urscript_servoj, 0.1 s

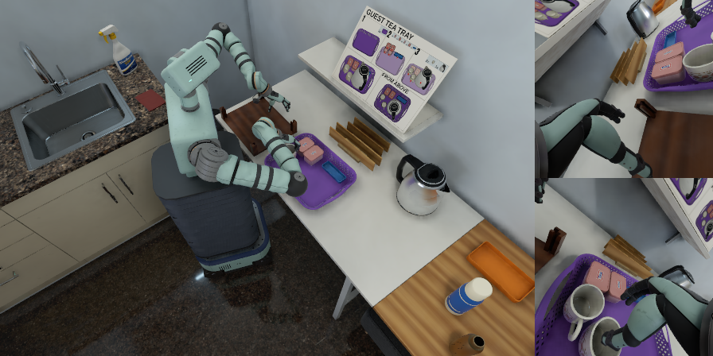R joints 68 36 -73 130 82 -135 153, 382 -45 120, 1 0 -100, 100 -8 1, 55, tips 12 6 104, 18 73 105, 4 73 105. L joints 72 80 -85 137 53 -66 97, 406 208 118, 0 -1 -100, -97 25 0, 78, tips 13 6 105, 18 -85 106, 3 -84 105. Torso joints 261. Base. Camera 148 -978 1318, 7 56 -83, 97 -24 -8
servoj([1.1914, 0.6237, -1.2802, 2.2671, 1.4385, -2.3529, 2.6716]) # right
rq_move(80) # right
set_thumb([0.012, 0.006, 0.104]) # right
set_index([0.018, 0.073, 0.105]) # right
set_middle([0.004, 0.073, 0.105]) # right
servoj([1.2504, 1.4013, -1.4893, 2.3991, 0.9292, -1.1536, 1.6970]) # left
rq_move(10) # left
set_thumb([0.013, 0.006, 0.105]) # left
set_index([0.018, -0.085, 0.106]) # left
set_middle([0.003, -0.084, 0.105]) # left
set_torso([0.261])
set_base([0.000, 0.000, 0.0000])

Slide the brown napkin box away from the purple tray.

servoj([1.1886, 0.6269, -1.2742, 2.2655, 1.4370, -2.3437, 2.6610]) # right
set_thumb([0.012, 0.005, 0.104]) # right
set_index([0.018, 0.074, 0.105]) # right
set_middle([0.004, 0.074, 0.105]) # right
servoj([1.2227, 1.4697, -1.4812, 2.3998, 0.9370, -1.1946, 1.7830]) # left
rq_move(11) # left
set_thumb([0.013, 0.005, 0.105]) # left
set_base([0.000, 0.000, -0.0002])
